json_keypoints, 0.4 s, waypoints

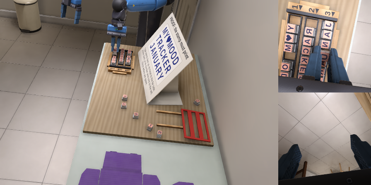R 418 -349 126, 25 -7 -97, 26 97 0, 94. L 536 -18 93, 33 9 -94, 28 -96 0, 17. Base. Camera 1617 379 839, -73 -16 -67, -31 94 12
{"right": {"points": [387.8, -341.3, 242.4, 402.7, -404.2, 126.3, 432.4, -294.1, 126.5]}, "left": {"points": [497.0, -28.8, 206.0, 541.4, -35.3, 93.2, 531.2, 0.1, 93.1]}, "base": [0.0, 0.0, 0.000]}

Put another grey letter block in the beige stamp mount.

{"right": {"points": [388.0, -341.5, 242.3, 402.8, -404.2, 126.1, 432.7, -294.2, 126.5]}, "left": {"points": [497.3, -29.0, 191.4, 539.3, -27.3, 78.5, 533.8, -8.1, 78.5]}, "base": [0.1, -0.1, 0.000]}
